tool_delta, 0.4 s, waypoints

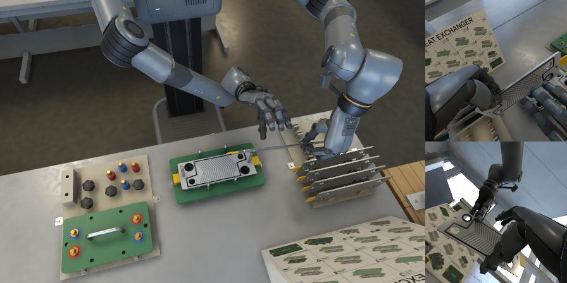R 170 585 388, 24 36 -90, 24 -92 -31, 96, tips 17 -13 122, 29 106 123, 6 107 125, -18 107 122. L 248 567 338, -33 89 32, -8 -36 93, 0, tips 17 -40 123, 24 -54 124, 6 -53 123, -14 -43 57. Base. Camera 803, 1 86 52, 100 -2 0

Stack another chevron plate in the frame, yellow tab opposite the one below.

R513508508492500499500t500500500i500500500m500500500r501499500 L500500500500500500500t504474488i499517492m500511494r500500500
